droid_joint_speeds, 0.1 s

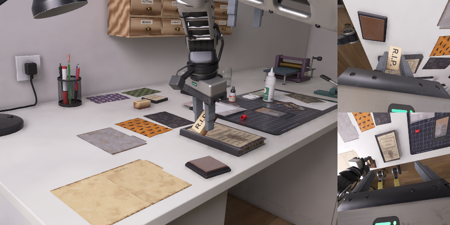R joints 122 26 -110 66 -62 97 -144, 527 -184 322, 0 0 -100, 0 -100 0, 110. L joints 106 7 -126 76 -58 50 -49, 505 -15 89, 6 -23 -97, 97 -22 11, 31. Torso joints 341. Camera 29 611 343, 66 -69 -29, -71 -70 5

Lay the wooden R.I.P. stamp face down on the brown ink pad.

[0.00, 0.00, 0.00, 0.00, 0.00, 0.00, 0.00, 0.00, 0.28, -0.38, -0.26, 0.18, -0.24, 0.27, 0.42, 1.00, 0.000]
